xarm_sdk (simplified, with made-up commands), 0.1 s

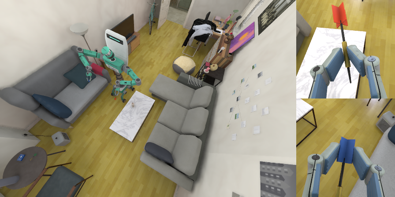R 535 -186 1022, 70 38 -60, 47 -88 -1, 20. L 506 406 1020, 75 31 -59, 38 -92 1, 8. Base. Camera 1006 1183 2538, -43 -17 -89, -51 86 8
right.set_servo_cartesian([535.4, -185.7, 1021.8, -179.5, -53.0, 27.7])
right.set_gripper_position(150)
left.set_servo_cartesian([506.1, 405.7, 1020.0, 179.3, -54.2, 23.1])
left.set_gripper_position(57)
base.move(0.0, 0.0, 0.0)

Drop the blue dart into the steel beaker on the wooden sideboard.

right.set_servo_cartesian([535.9, -186.5, 1021.5, -179.4, -52.9, 27.7])
right.set_gripper_position(0)
left.set_servo_cartesian([506.5, 404.9, 1020.2, 179.3, -54.1, 23.1])
left.set_gripper_position(0)
base.move(-47.4, -0.3, -0.1)
